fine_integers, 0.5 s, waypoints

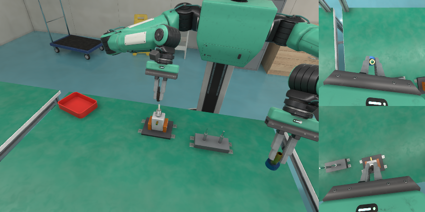R 602 -207 170, 42 3 -91, 9 -100 1, 11. L 746 175 176, 46 -6 -89, -11 -99 1, 16. Camera 1136 -44 580, -74 -22 -63, -32 95 4
60228,-20729,16994,-30526,-1337,-6759,1147,74627,17462,17583,30163,-1582,7380,1575

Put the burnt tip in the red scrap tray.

61065,-36953,16479,-30426,572,-8746,686,74594,17380,17630,30164,-1584,7384,983
